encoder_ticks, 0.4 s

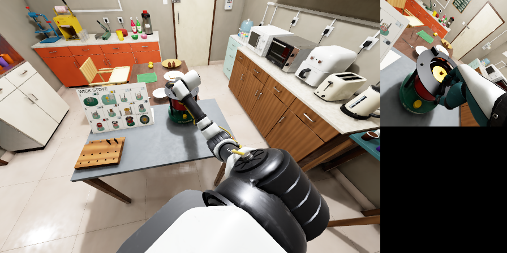R joints 29 28 93 6 -79 26, 570 -463 248, 16 -10 -98, 86 -48 19, 21, tips 16 22 124, 15 71 126, 7 45 63, -10 43 56, -22 42 50. Torso joints 413. Base. Head -41 49. Camera 54 -57 713, 49 -43 -76, -66 -75 0
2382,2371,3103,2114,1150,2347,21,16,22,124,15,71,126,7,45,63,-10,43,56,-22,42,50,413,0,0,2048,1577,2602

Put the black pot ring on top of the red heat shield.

2381,2371,3105,2115,1150,2347,32,15,13,124,15,81,126,7,44,66,-10,42,58,-22,41,51,413,0,0,2048,1577,2602
